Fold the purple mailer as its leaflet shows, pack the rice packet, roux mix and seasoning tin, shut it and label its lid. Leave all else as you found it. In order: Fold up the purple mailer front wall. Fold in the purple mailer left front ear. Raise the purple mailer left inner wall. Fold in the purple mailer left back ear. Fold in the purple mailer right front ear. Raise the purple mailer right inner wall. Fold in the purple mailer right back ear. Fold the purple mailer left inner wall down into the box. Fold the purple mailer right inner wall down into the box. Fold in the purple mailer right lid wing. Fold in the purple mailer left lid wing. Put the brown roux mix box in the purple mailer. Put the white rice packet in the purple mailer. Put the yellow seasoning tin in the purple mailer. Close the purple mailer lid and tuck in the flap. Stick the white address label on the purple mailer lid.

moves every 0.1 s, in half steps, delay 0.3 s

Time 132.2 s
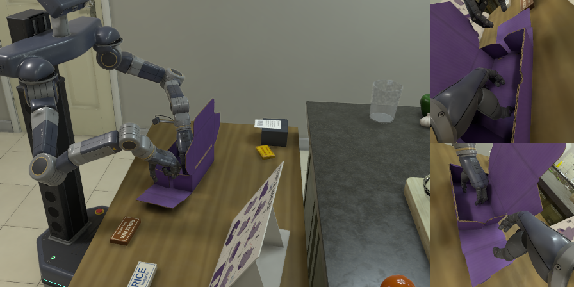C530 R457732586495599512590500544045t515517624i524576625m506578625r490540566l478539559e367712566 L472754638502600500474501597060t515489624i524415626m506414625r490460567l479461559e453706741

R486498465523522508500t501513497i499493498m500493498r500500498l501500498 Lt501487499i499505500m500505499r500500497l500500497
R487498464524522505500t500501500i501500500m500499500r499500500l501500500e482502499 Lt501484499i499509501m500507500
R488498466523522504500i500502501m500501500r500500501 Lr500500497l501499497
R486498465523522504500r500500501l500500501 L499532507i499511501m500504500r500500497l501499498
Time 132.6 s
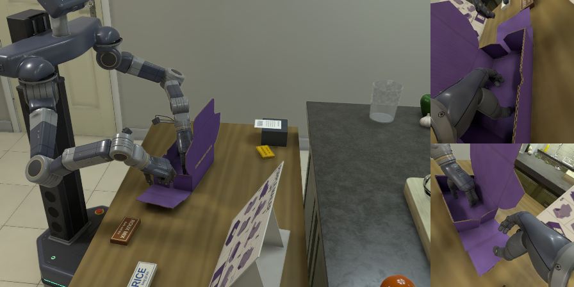C530 R454731578492595530596499527038t515520624i524573625m506573625r490540566l478539559e364713566 L472754638502600501474500597064t515490624i524408625m506415625r490460566l479461559e454706740

R486500465525522503500 Lt501487499i500511500l501499498
R486502465524522501500 Lt501488499i500510500m500501500r500500497l500500498
R486506467524522501500 Lt501490499i500509500m500499500l500500498
R487510469526522500500 Lt501493500m500497500r500499497l500500498
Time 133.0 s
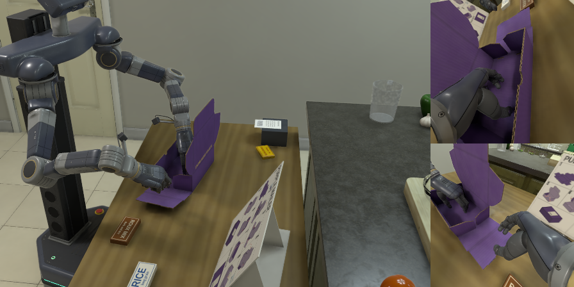C530 R451730571496588548599499510035t515522624i524572625m506572625r490540566l479539559e360715566 L471754638502600501474500597060t514489624i524407625m506421625r490460563l479460556e453706740

R488520470525520498500 Lt501495501i500506501l500499498
R489536474523518497500 Lt501496501m500496501l500499500
R492552480523516497500 Lt501497501i500505501r500499501l500500501
R493558488521512498500e491522519 Lt501497500i500504500r500500502l501501503
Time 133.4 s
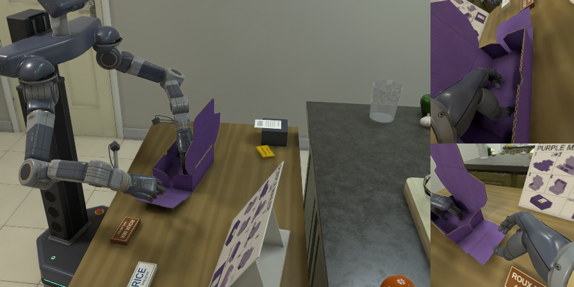C530 R448731564505577564600499493036t515521624i523572626m506573625r490540566l479539559e357718568 L471754638502600501474500596059t514490624i524410625m506422624r490460560l479460553e453706740

R497554493514508498500e493516516 Lt501494500i500505500m500499500
R498534496506504500500e497510510 Lt501492500i500506500m501500500l500500501
R501512502502502499500e500504504 Lt501493500r500499499l500499499
Lt501494500i500505500m500499500
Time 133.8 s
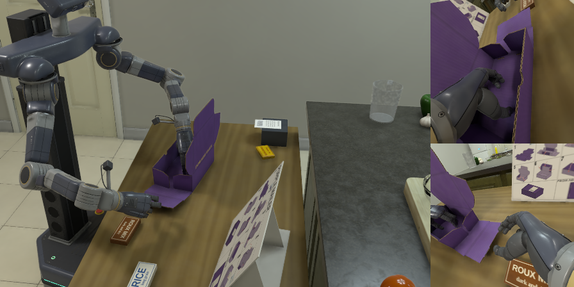C530 R446740560515564575598500481036t515521624i523572626m506573625r490540566l479539559e354723573 L472754638502600501474500597060t514490624i524411625m506419625r490459560l478460554e453706740

Lt501495500
Lt501496501i499504501m500498501r500500501l500500501
Lt501497501l500501502
Li500503501r500501502
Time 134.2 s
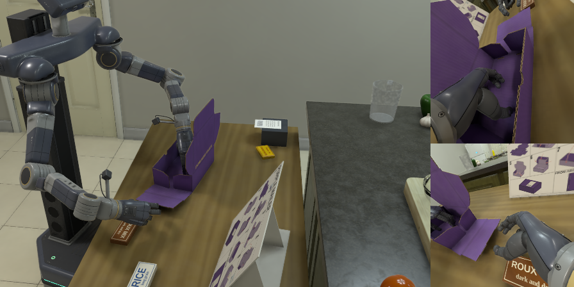C530 R446745560517561577598499479036t515521624i523572626m506573625r490540566l479539559e354725574 L472754638502600501474500596061t514490624i524410625m506419624r490458560l478459554e453706740

R503498501 Lt501496500i500504500r500501502l501501502
Lt501492500i500506500m500501500r500500501l501500500
Lt501491500r500499498l500499498
R501500502 Lt501492500r500500497l500499498
Lt501493500m500499500r500500497l500499498
R505510507 Lt501495500i500504500
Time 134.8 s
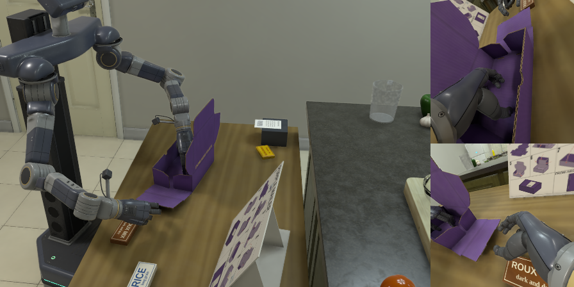C530 R446744560517562577598499479036t515521624i523572626m506573625r490540566l479539559e354724574 L472754638502600501474500597060t514490624i524411625m506419625r490459562l479460556e453706740

R513530516500498500500 Lt501496500r500500501l501500500
R519542525501498502500 Lt501497501m500498501l501501502
R521538530503500501500 Li500504501r500500503
R519518535504498500500 Lt501498501l500501502
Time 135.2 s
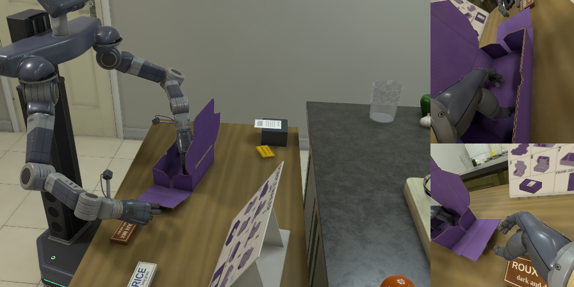C530 R447746561517562577598499479036t515521624i523572626m506573625r490540566l479539559e354725575 L472754638502600501474500597061t514490624i524410625m506419624r490459559l478459553e453706740

R515492537504496498500 Li500503501r500500502l500500502
R514468535501492497500 Lt501495500i500504501m500499501
R511452532495484493500 Lt501492500i499506501m500501500r500500499l500500499
R510446529488476487500 Lt501491500r499500497l500500498
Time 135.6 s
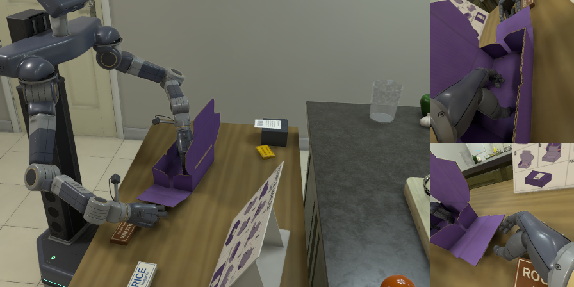C530 R450752567515560579598500481036t515521624i523572626m506573625r490540566l479539559e356727578 L472754638502600501474500597060t515491624i524411625m506419625r490459562l479460556e453706740

R507454527486472482500e514482481
R505466524485472480500i501500500 Lr500500497l501499498
R505472522485474478500 Lr500499497l501499498
R506474521485474478500 Lt501492500i500506500l500499498
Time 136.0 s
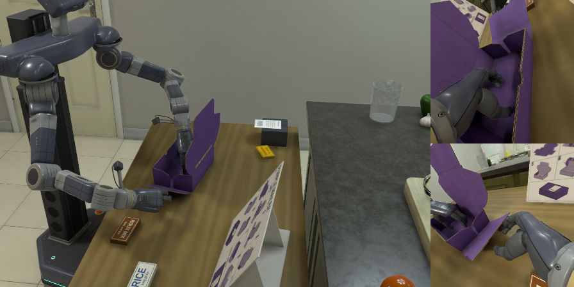C530 R452742574509563577600492495036t515521624i523572626m506573625r490540566l479539559e358726577 L471754638502600500474500597060t514490624i524410625m506420625r490459561l478460555e453706740

R507478523485474478500 Lt501493500m500499500
R507482523486476476500
R508484525487476473500 Lt501495500i500505500r500500501
R508486525489476472500 Lt501496500m500498500r500500502l501500501
